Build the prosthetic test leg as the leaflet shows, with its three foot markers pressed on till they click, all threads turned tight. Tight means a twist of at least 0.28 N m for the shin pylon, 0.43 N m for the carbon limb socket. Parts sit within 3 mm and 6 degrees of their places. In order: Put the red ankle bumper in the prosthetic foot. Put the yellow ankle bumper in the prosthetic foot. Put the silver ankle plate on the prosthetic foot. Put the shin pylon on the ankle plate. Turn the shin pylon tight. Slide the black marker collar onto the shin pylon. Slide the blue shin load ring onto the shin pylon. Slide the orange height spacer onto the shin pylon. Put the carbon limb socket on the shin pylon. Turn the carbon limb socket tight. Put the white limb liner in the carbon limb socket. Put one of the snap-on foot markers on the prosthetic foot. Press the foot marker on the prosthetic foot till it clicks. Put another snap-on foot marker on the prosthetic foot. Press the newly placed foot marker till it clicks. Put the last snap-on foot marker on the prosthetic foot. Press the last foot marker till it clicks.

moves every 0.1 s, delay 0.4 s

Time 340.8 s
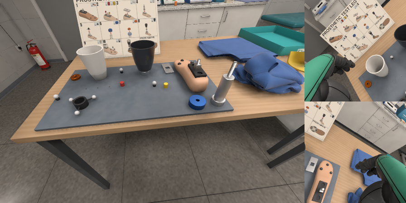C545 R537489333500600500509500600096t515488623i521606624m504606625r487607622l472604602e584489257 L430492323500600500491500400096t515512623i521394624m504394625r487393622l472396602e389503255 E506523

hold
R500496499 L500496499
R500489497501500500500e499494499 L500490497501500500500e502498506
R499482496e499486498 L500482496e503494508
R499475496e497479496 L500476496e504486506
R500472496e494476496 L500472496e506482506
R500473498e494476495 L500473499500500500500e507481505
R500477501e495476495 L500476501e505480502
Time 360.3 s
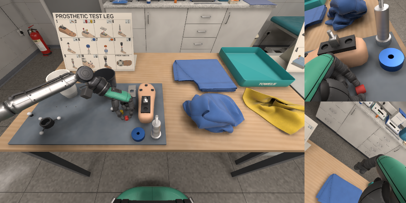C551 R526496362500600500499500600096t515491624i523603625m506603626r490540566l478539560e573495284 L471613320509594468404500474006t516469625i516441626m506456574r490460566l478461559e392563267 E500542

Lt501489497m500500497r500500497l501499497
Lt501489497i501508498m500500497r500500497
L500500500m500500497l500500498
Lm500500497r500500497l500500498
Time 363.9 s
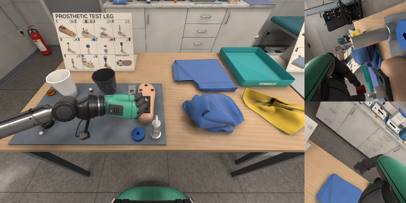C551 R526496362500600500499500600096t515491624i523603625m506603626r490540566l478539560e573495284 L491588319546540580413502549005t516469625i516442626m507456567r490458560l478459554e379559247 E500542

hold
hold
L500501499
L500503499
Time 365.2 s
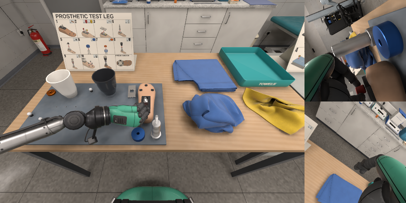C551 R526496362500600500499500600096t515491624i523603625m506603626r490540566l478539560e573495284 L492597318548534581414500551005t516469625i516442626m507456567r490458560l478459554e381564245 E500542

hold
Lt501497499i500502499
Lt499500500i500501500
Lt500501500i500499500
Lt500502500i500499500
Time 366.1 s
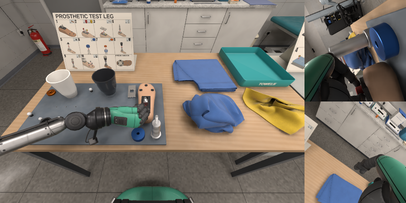C551 R526496362500600500499500600096t515491624i523603625m506603626r490540566l478539560e573495284 L492598318548534581414500551006t515470625i516441626m507456567r490458560l478459554e381565245 E500542

Lm500501504r500502503l500501504
Lm500501503r500501503l500501503
Lm500500502
Lm500500502r500500502
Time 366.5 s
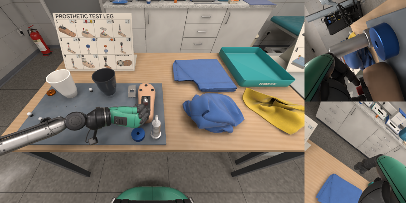C551 R526496362500600500499500600096t515491624i523603625m506603626r490540566l478539560e573495284 L492598318548534581414500551012t515473625i516437626m507456568r490458560l478459555e381565245 E500542

Lr500500502l501500501
Lm499499502
hold
hold
L499489500
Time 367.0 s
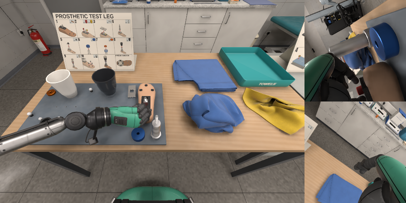C551 R526496362500600500499500600096t515491624i523603625m506603626r490540566l478539560e573495284 L492598318548534581414500551013t515474625i515433626m507457573r490460565l479461559e381565245 E500542

L498479500498499500500
L495481501492495501500
L491488502487492501500
L489493504485491501500
L489498504484490502500
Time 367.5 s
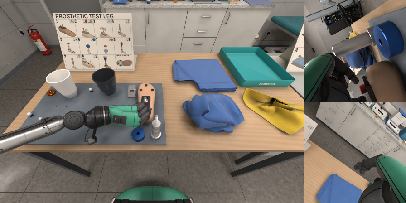C551 R526496362500600500499500600096t515491624i523603625m506603626r490540566l478539560e573495284 L492595318548534581414500551014t515474625i515433626m506456574r490460566l479461560e381564245 E500542

L489500504483490502500
L489501504483490501500
L489503504484490501500
L489504504484490502500
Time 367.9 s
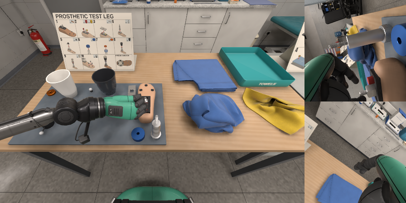C551 R526496362500600500499500600096t515491624i523603625m506603626r490540566l478539560e573495284 L487591320538550578409507540014t515474625i515433626m506456574r490460566l479461560e379557247 E500542

L490504504484490502500
L490505504484490502500
L489505505484490502500
L489505505484490502500
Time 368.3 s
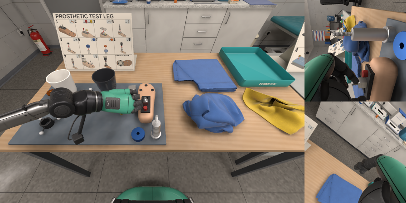C551 R526496362500600500499500600096t515491624i523603625m506603626r490540566l478539560e573495284 L482593321525569568403513523014t515474625i515433626m506456574r490460566l479461560e378556248 E500542

L489505505484490502500
L490505505484491501500
L490505505484490502500
L490506505484490502500
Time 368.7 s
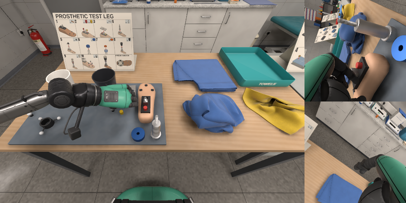C551 R526496362500600500499500600096t515491624i523603625m506603626r490540566l478539560e573495284 L477596322514584553401514504014t515474625i515433626m506456574r490460566l479461560e379556250 E500542

L489505506484490502500
L489506505484490502500
L489506505485491502500
L490505505486492501500e504498509
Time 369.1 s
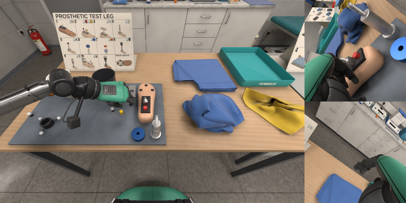C551 R526496362500600500499500600096t515491624i523603625m506603626r490540566l478539560e573495284 L472599324506594533401511487014t515474625i515433626m506456574r490460566l479461560e381557253 E500542

L493504504489493501500
L495502503493495501500
L497501501496498501500
hold
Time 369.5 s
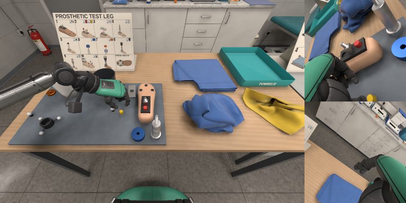C551 R526496362500600500499500600096t515491624i523603625m506603626r490540566l478539560e573495284 L467601325501599510404504471014t515474625i515433626m506456574r490460566l479461560e383558257 E500542

hold
hold
L501506500
L501513500
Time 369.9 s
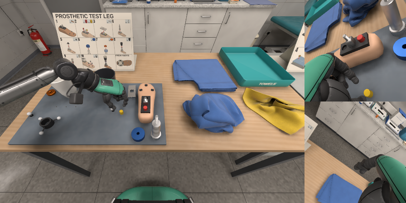C551 R526496362500600500499500600096t515491624i523603625m506603626r490540566l478539560e573495284 L465602326499600500406500465014t515474625i515433626m506456574r490460566l479461560e384557259 E500542

L500517500
L499517500
L500515500
L500512499
L500507499
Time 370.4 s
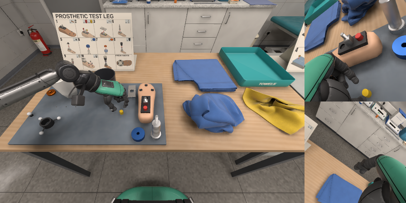C551 R526496362500600500499500600096t515491624i523603625m506603626r490540566l478539560e573495284 L465605326499600500406500465014t515474625i515433626m506456574r490460566l479461560e384558259 E500542

hold
hold
Lt500496500i500505500
Lt499494500i500508500
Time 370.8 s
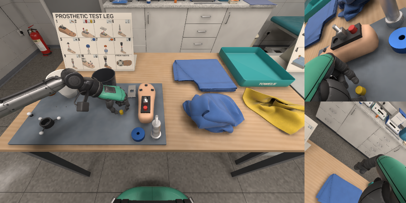C551 R526496362500600500499500600096t515491624i523603625m506603626r490540566l478539560e573495284 L465612326499600500406499465014t515474625i515433626m506456574r490460566l479461560e385560259 E500542

Lt500494500i501508500
Lt500494499i501508499
L500500500t500499499
Lt501495499i501507498m500500499r500499499l500500499
Lt501491498i501509497m501500497r500500497l500500497
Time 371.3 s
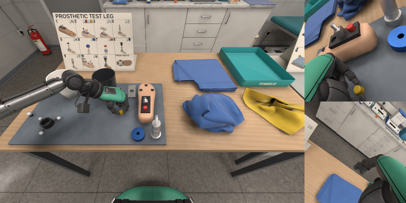C551 R526496362500600500499500600096t515491624i523603625m506603626r490540566l478539560e573495284 L465612326499600501406499465009t515471625i515437626m506456574r490460566l479461560e385560258 E500542

Li501508497
Lt501490497m500500497r500500497l501500497
Lt500491498m500500497r500500497
Lm500500497r500500497l500500498
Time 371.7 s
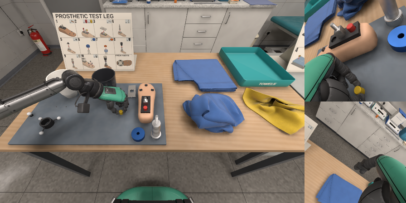C551 R526496362500600500499500600096t515491624i523603625m506603626r490540566l478539560e573495284 L465612326499600501406500465005t515469625i516442626m506456574r490460566l479461559e385560258 E500542

L500498500
L501489500t501492498m500500497r499499498l500499498
L503480501500501500500
L510473503500504500500
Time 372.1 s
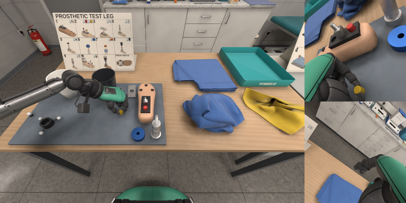C551 R526496362500600500499500600096t515491624i523603625m506603626r490540566l478539560e573495284 L465612326499600501406499465004t515468624i516442626m506456570r491460562l479461556e385560258 E500542

L518469505500507500500m500500497r500499499l500499499
L528466508500510500500
L535465510500513500500
L538466511500515500500r500499499l500500499
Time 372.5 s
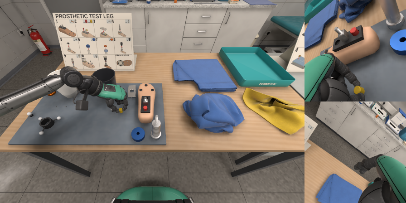C551 R526496362500600500499500600096t515491624i523603625m506603626r490540566l478539560e573495284 L465608326499600501406500466004t515468625i516442626m507456567r490460559l479460554e385559259 E500542

L539470511500515500500e534493536
L535488509500512500500
L528507507500508500500
L516518504500504500500
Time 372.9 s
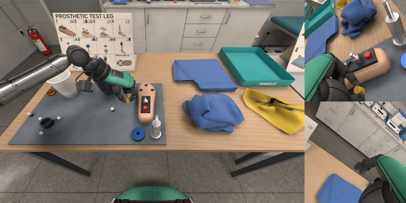C551 R526496362500600500499500600096t515491624i523603625m506603626r490540566l478539560e573495284 L476594329499600501402500480004t515468625i516442626m507456564r490459558l478459553e393559270 E500542

L505519502
L500511500
L499504499
hold
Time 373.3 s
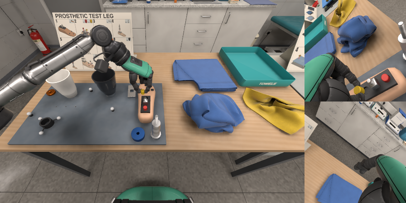C551 R526496362500600500499500600096t515491624i523603625m506603626r490540566l478539560e573495284 L491588333499600500400499498004t515468625i516442626m507456564r490458557l478459552e406558282 E500542

hold
hold
L500501500
L501503499
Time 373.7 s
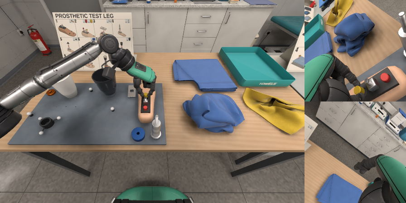C551 R526495362500600500499500600096t515491624i523603625m506603626r490540566l478539560e573494284 L492594334499600501400499499004t515468625i516442626m507456564r490458557l478459552e407560282 E500542

L501503499
L501503499501500500500t502491498i501508498
L500503500
L500503500
L500503500
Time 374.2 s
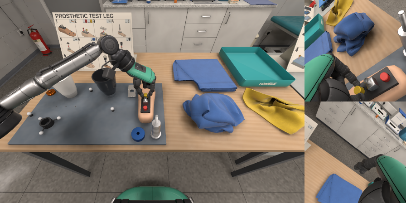C551 R526496362500600500499500600096t515491624i523603625m506603626r490540566l478539560e573495284 L492595334499600501400499499004t515468625i516442626m507456564r490458557l478459552e407561282 E500542

L500503500
hold
hold
L500500500
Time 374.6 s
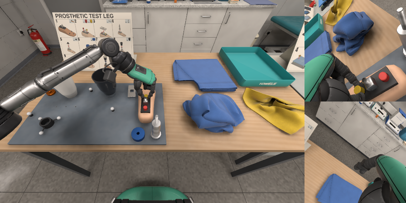C551 R526496362500600500499500600096t515491624i523603625m506603626r490540566l478539560e573495284 L493596334499600501400499499004t515468625i516441626m507456564r490458557l478459552e407561282 E500542

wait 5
Lt500496499i500504499
Lt500499500i500501500
Lt500501500i500499500
Lt500502500i500498500
Lt500502500i499497500
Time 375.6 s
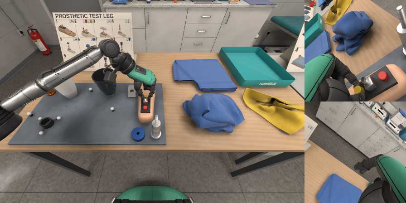C551 R526495362500600500499500600096t515491624i523603625m506603626r490540566l478539560e573495284 L493597334499600501400499499004t516468625i516442626m507456564r490458557l478459552e407562282 E500542

L500500499t500502500i499496500
Lt500506499i499490499m500501503r500501502l500501502
Lt500504499i499490499m500501505r500501504l500501504
Lt500502499i500494499m500500504l500501503
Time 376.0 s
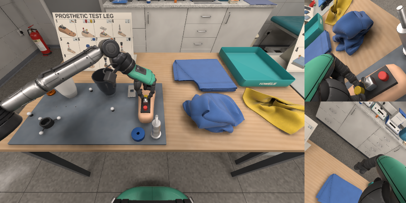C551 R526495362500600500499500600096t515491624i523603625m506603626r490540566l478539560e573495284 L493597334499600501400499499006t515470625i516441626m507456564r490458557l478459552e407562282 E500542

Lt500499500i500499500m500500502
Li500502500m500500502r500500502l501500502
hold
Li500502500m500500502r500500502
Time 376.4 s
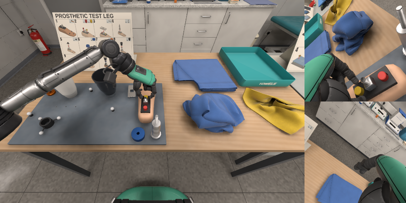C551 R526496362500600500499500600096t515491624i523603625m506603626r490540566l478539560e573495284 L493597334499600501400499499015t515475624i515432625m507457567r490459560l478460554e407562282 E500542

Lm500500502r500500502l500500502
Lm499500502r500500502
R498505499 L500494500m499500502r500500502
R493513499 L500484500m500500502
R487524499 L496476495498499500500r500501501l500501501
R482535499500499500500 L489472487496499500500m500499502
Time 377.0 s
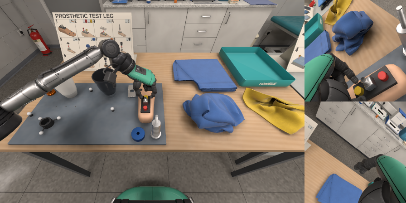C551 R526496362500600500499500600096t515491624i523603625m506603626r490540566l478539560e573495284 L493597334499600501400499499014t515474624i515432625m507457571r490459564l479460558e407562282 E500542

R479542498 L481472477493498499500
R477545498500499501500 L475474470490497499500l501500500
R476545498 L471478465489496499500
R476546498499499500500 L470482463488496499500
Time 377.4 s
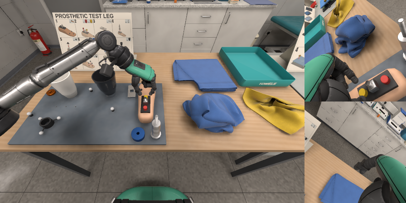C551 R522503362500600500499500600096t515491624i523603625m506603626r490540566l478539560e574497285 L491589332499600500400499498014t515474624i515432625m507457573r490460566l478461559e406560282 E500542

R476546498499499500500 L469488462487496499500
R476546497 L468494461487496499500e470490468
R477546498500499501500 L468501461487497499500
R477545498 L468508461488497499500
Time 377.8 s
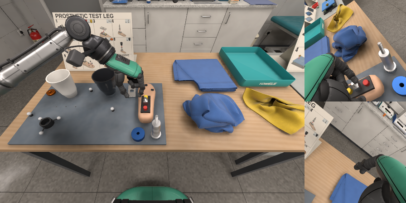C551 R512523361500600500498500600096t515491624i523603625m506603626r490540566l478539560e578504288 L481579318502599487400501493014t515474624i515432625m506456574r490460566l479461560e397556276 E500542

R476545498500499500500 L470513462488497499500
R476546497500498500500 L472515464489496499500
R477546498 L476514471490497500500
R477546498 L483510479493498500500
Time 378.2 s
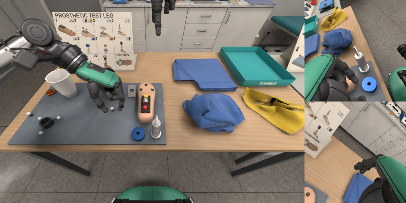C551 R502542360499600499496501600096t515491624i523603625m506603626r490540566l478539560e576511291 L468577301505595470401501487014t515474624i515432625m506456574r490460566l479461560e384553262 E500542

R477546498500499501500 L490507487495499500500
R477546498
R477546498
R477546498501499500500
